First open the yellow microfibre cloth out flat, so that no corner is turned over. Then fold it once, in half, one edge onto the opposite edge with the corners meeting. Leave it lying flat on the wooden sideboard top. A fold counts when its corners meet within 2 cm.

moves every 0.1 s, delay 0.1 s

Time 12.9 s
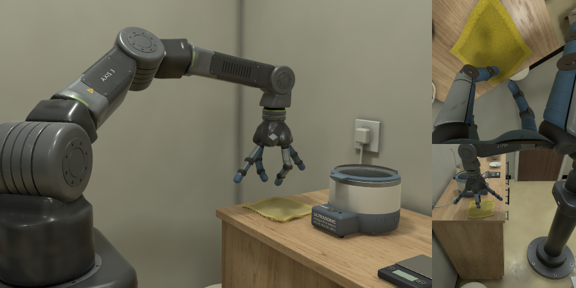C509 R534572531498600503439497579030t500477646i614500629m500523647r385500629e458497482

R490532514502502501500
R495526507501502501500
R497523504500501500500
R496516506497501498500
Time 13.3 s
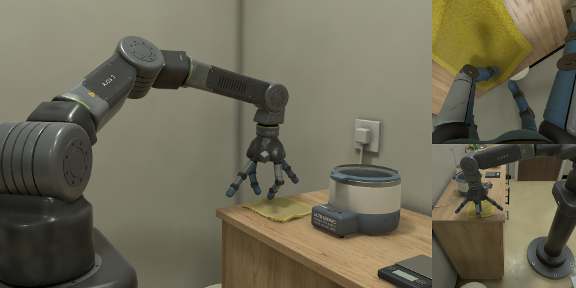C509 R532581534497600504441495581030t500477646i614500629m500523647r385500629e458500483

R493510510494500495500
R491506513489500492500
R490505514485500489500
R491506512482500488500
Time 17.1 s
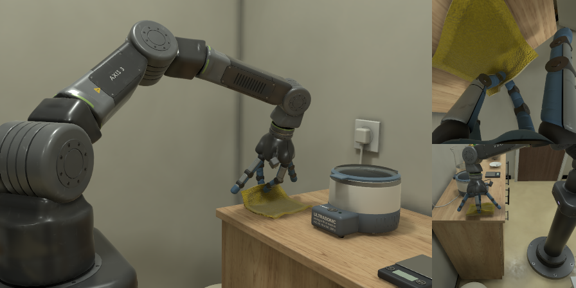C509 R532575533480594528445466576001t500494648i601500640m500511649r398500640e466493476

Rr502500501
Rr503500501
Rr504500502
R501499499r504500502
R504493494502500501500r505500503
R509486486503500502500r505500502
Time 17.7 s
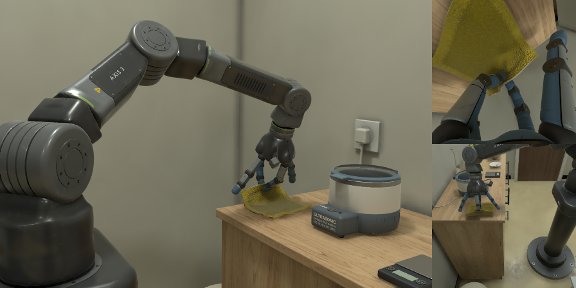C509 R532575533480594528445466576001t500494648i599500641m500511649r404500642e466493476

R516478475503500502500
R523476466
R527487459498500499500r502500501
R527503458494500496500
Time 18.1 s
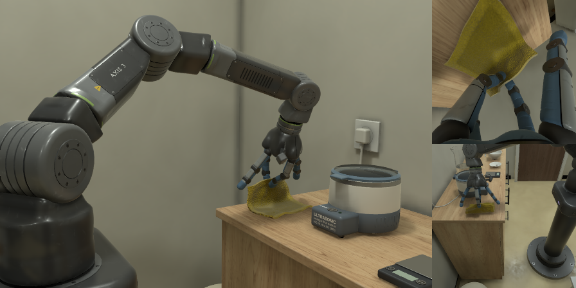C509 R537569526478593530445463575001t500494648i599500641m500511649r409500644e469490472

R523519464493500495500
R518528471493500495500
R513530479494500496500
R509528485
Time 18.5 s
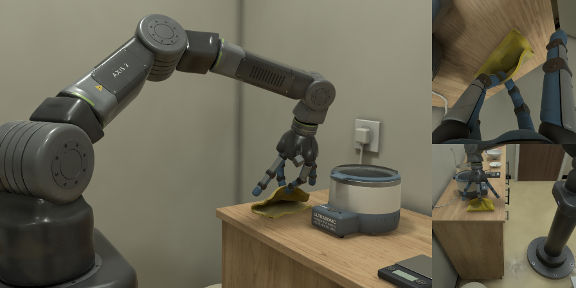C509 R544573516482595525444469577001t500494648i599500641m500511649r410500645e471491472

R506519491497500498500
hold
hold
hold
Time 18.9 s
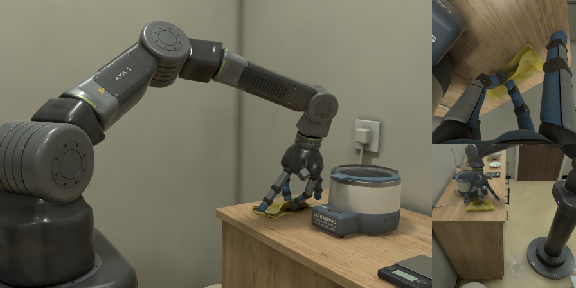C509 R547580512485597521443474578001t500494648i599500641m500511649r410500645e472494473

R500501500
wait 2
Rt500512493
Rt500506495i504500497m500488492r494500497
Rt500495498i508500494m500500496r485500491
Rt500488499i514500489m500508498r481500489
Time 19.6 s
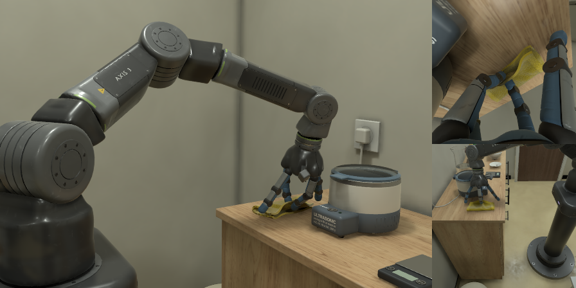C509 R547580512485597521443474578002t500493648i599500641m500511648r408500644e472494473

Rt500486500i514500489m500510499r484500489
Rt500489500r488500491
Rt500496500i507500494
Ri506500495m500502500r495500495
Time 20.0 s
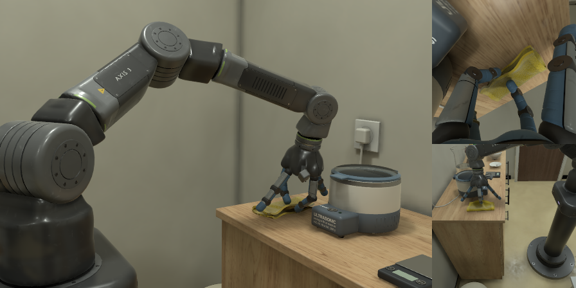C509 R547580512485597521443474578024t500479647i609500634m500519647r390500634e472494473

hold
hold
R500498500
R500491500
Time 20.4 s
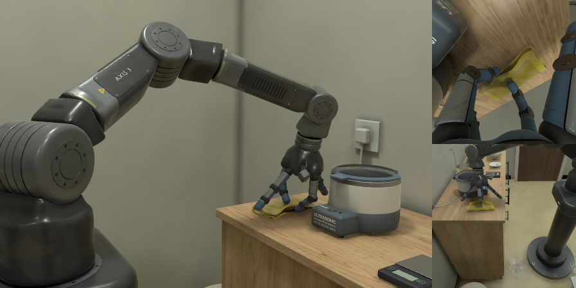C509 R547580512485597521443474578025t500480647i614500630m500520646r390500633e472494473

R499481500499500499500
R495467504496500497500r496500496
R490454507492500494500
R485446511487500492500
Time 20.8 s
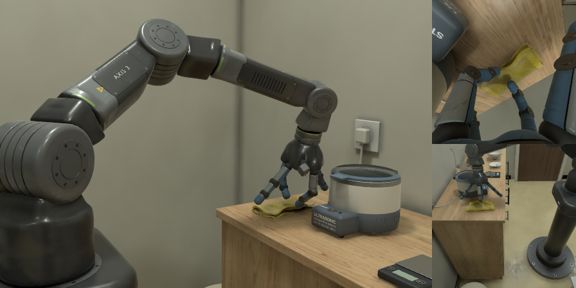C509 R546574512486597519443477579025t500480647i614500629m500520646r390500633e469491473

R483445513485500490500r493500494
R484454512486500491500
R487465509489500492500r496500496
R492478505493500495500
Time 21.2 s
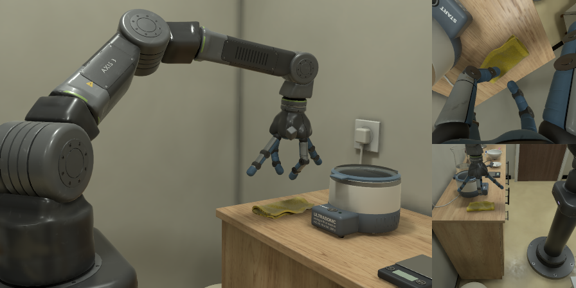C509 R542558515496600505441494581025t500480647i615500629m500520646r386500629e460487475

R495488503496500497500
Rr496500497
R499498501r496500496
hold
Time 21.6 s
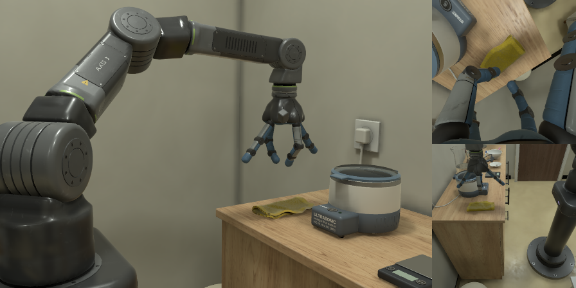C509 R540554516500600500441500581025t500480647i615500629m500520646r387500631e458487475

Rr499500499
hold
hold
hold
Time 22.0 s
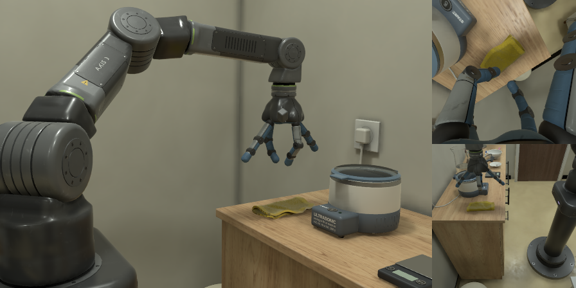C509 R540554516500600500441500581025t500480647i615500629m500520646r385500629e458487475

hold
hold
hold
hold
